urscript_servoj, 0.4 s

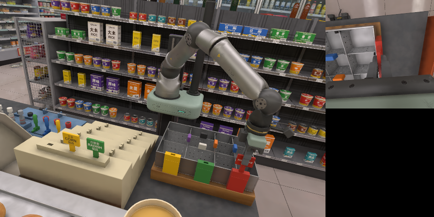R joints -25 50 24 72 -20 62 140, 540 396 126, -1 0 -100, 100 1 -1, 6. Torso joints 569. Base. Camera 1139 206 548, -88 -18 -43, -25 96 11
servoj([-0.4301, 0.8755, 0.4218, 1.2540, -0.3563, 1.0864, 2.4460])
rq_move(241)
set_torso([0.569])
set_base([0.000, 0.000, 0.0000])

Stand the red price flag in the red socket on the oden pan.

servoj([-0.4343, 0.8885, 0.4157, 1.2572, -0.3587, 1.0692, 2.4479])
rq_move(255)
